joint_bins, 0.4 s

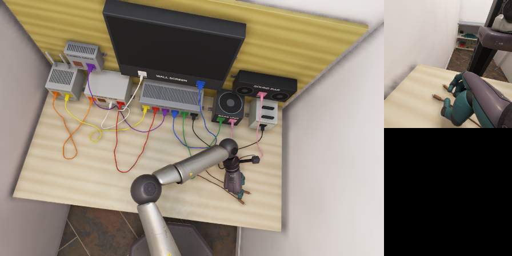R joints -26 83 -75 83 34 83 150, 451 -239 62, -3 -53 -85, -100 8 -2, 7, tips 17 31 106, 18 63 108, 7 43 74, -10 40 66, -21 39 59. Torso joints 615. Base. Camera 313 88 1158, 33 -7 -94, 11 -99 11

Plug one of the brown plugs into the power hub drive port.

135 135 133 119 133 135 143 17 128 128 128 128 128 128 128 128 128 128 128 128 128 128 128 128 128 128 128
